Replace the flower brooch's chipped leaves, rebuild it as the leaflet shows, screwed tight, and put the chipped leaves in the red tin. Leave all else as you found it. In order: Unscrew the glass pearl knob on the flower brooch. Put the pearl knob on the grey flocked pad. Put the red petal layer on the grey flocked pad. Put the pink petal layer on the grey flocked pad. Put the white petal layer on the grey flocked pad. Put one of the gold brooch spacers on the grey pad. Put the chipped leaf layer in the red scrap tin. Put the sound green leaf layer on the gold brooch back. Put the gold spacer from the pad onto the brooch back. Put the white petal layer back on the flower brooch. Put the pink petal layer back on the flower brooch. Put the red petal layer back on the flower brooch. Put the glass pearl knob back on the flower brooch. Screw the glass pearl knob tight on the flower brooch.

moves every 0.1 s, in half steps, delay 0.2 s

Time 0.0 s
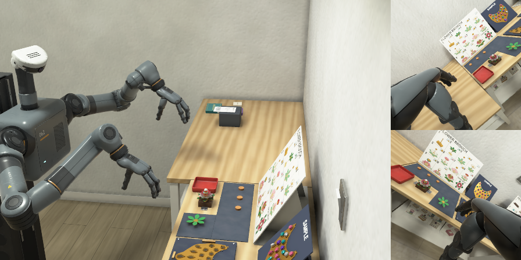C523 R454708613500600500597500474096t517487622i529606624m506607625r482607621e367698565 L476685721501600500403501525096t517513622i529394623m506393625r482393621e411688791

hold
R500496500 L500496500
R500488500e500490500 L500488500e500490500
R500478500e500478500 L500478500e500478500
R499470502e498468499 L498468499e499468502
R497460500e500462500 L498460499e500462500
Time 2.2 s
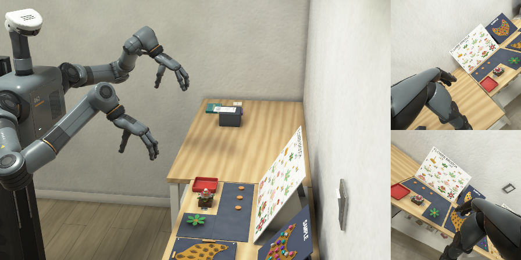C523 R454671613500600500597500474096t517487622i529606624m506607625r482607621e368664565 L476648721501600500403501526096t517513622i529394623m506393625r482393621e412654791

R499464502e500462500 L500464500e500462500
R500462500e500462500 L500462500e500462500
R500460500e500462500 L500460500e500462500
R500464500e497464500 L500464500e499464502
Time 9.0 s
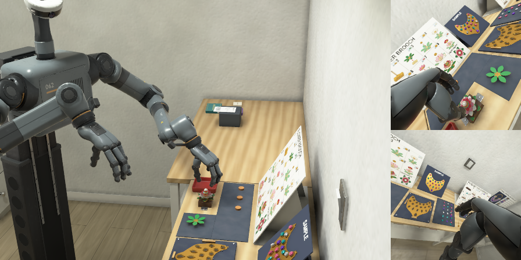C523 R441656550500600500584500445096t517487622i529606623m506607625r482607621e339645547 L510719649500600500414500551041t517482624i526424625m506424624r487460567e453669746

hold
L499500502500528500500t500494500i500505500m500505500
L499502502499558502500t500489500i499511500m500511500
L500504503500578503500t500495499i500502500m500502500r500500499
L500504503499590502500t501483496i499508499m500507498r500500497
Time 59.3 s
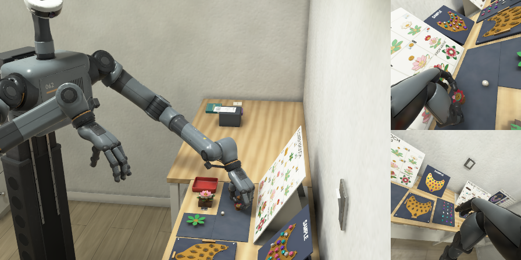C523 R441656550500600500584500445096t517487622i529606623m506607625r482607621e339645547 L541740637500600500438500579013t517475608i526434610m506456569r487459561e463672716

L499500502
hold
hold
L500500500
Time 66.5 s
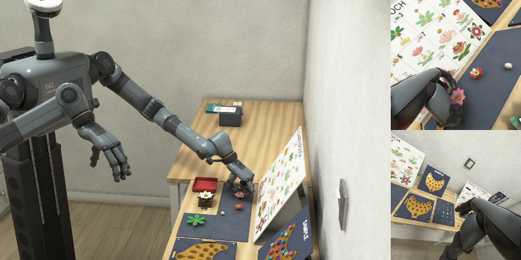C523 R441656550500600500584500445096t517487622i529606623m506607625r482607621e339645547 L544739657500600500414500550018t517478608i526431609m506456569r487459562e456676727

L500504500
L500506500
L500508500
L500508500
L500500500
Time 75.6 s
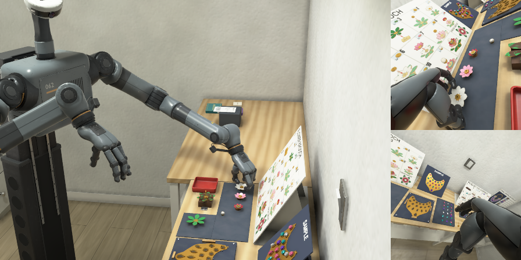C523 R441656550500600500584500445096t517487622i529606623m506607625r482607621e339645547 L547741674500600500438500579022t517481608i526427609m506456569r487459562e459668737

Lt500503500i500498500
Lt500503500i500497500
Lt500505502i500495502
Lt500505504i500494504m500500503r500501502
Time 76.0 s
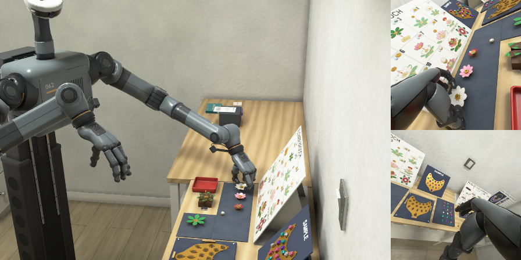C523 R441656550500600500584500445096t517487622i529606623m506607625r482607621e339645547 L547741674500600500438500579024t517482608i526426609m506456569r487459562e459668737

Lm500500504r500501504
Lm500500505
Lr500500503
hold
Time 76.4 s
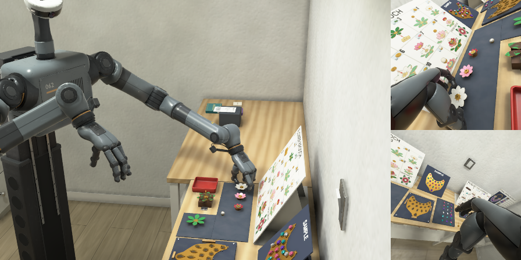C523 R441656550500600500584500445096t517487622i529606623m506607625r482607621e339645547 L547741674500600500438500579033t517488611i527420612m506457571r487460563e459668737

hold
L500488500
L498476499
L495464496500498500500
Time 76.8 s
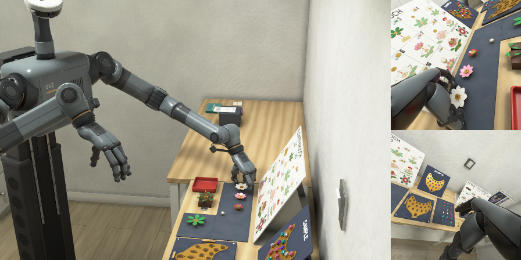C523 R441656550500600500584500445096t517487622i529606623m506607625r482607621e339645547 L547741674500600500438500579034t517488612i527419613m506457574r487460566e459668737

L489454495500494500500
L479452488500488500500
L470458481500482500500
L460472476502478501500
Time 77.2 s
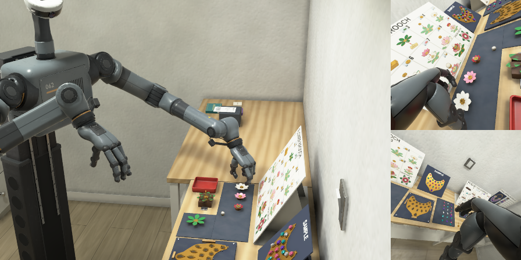C523 R441656550500600500584500445096t517487622i529606623m506607625r482607621e339645547 L545732673501600500435500576034t517488612i527419613m506457574r487460566e458666741

L455486470500474503500
L449496465500470500500
L445500463500468500500
L444502462500466500500
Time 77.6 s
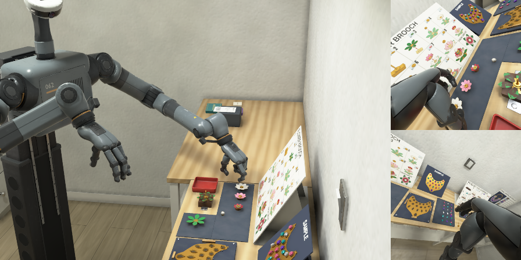C523 R441656550500600500584500445096t517487622i529606623m506607625r482607621e339645547 L536726668500600500422500563034t517488612i527419613m506457574r487460566e454668745

L442500464500466500500
L444500465500468500500
L449500465500470500500
L452502468502472501500
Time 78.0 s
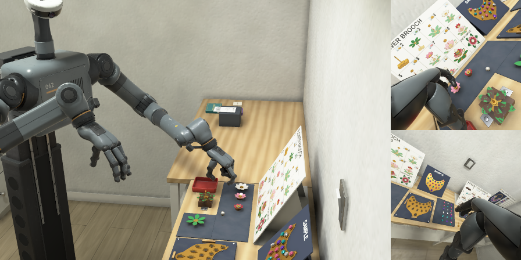C523 R441656550500600500584500445096t517487622i529606623m506607625r482607621e339645547 L524726660500600500409500541034t517488612i527419613m506457574r487460566e446677742

L457502471503474500500
L465500477501480498500
L473502483500484500500
L484514491
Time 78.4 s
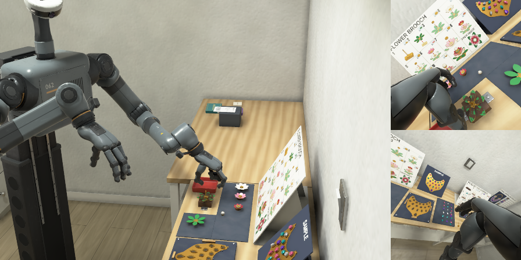C523 R441656550500600500584500445096t517487622i529606623m506607625r482607621e339645547 L514726653500600500402500521034t517488612i527419613m506457574r487460566e441684735

L494524495502496501500
L498530499
L500530500500500500500
L497520500
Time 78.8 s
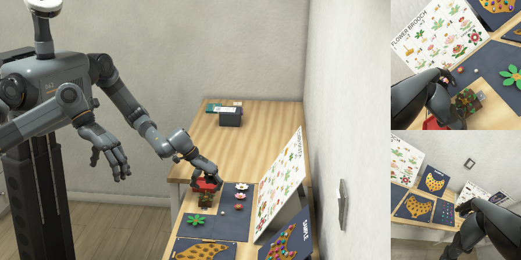C523 R441656550500600500584500445096t517487622i529606623m506607625r482607621e339645547 L511730651500600500401500514034t517488612i527419613m506457574r487460566e438687732

hold
hold
hold
L503500500t500497496i500503496
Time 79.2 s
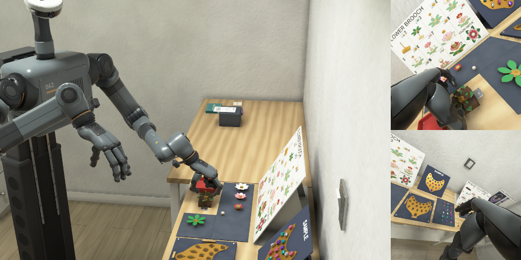C523 R441656550500600500584500445096t517487622i529606623m506607625r482607621e339645547 L510733651500600500401500515034t517488612i527419613m506457574r487460566e437687732

L503502500t500492496i499508496
L501506498500498500500t500488497i499512497
L500508500t500489499i499511500
L500506500i500502500
L499506502t500500499i500500499m500500499r500500499
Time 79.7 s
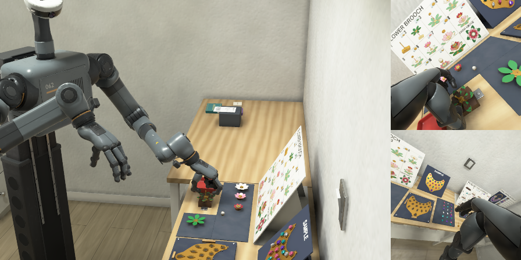C523 R441656550500600500584500445096t517487622i529606623m506607625r482607621e339645547 L511734651500600500401500514023t517482608i526427609m506457574r487460566e437687731

L500508500t500505500i500503500m500500501r500500501
L500508500t500501500
L500506500t500497500r500500501
L500506500i500502500
